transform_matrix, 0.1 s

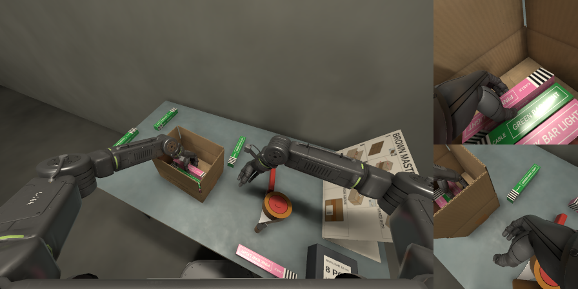R 415 -92 149, -50 53 -68, 75 -12 -65, 40, tips 13 13 105, 18 65 105, 4 65 105, -10 66 102, -23 68 91. L 534 117 47, -35 -5 -93, -76 60 25, 28, tips 13 -17 104, 18 -58 105, 3 -57 106, -10 -56 102, -23 -74 92. Base. Head 0 50. Camera 132 0 704, 64 0 -77, 0 -100 0
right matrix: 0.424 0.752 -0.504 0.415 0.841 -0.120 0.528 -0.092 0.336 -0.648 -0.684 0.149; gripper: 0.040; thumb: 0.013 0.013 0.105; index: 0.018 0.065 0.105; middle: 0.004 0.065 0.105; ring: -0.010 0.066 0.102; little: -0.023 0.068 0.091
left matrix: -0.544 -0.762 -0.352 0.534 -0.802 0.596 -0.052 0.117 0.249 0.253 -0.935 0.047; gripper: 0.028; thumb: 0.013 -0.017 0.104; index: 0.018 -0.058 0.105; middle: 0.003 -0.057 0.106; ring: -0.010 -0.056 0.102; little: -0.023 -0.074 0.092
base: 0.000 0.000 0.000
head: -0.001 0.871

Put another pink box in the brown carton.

right matrix: 0.424 0.752 -0.504 0.415 0.841 -0.121 0.527 -0.092 0.335 -0.648 -0.684 0.149; gripper: 0.039
left matrix: -0.543 -0.762 -0.352 0.530 -0.802 0.595 -0.052 0.120 0.250 0.254 -0.934 0.046; gripper: 0.015; thumb: 0.013 -0.018 0.104; little: -0.023 -0.075 0.091
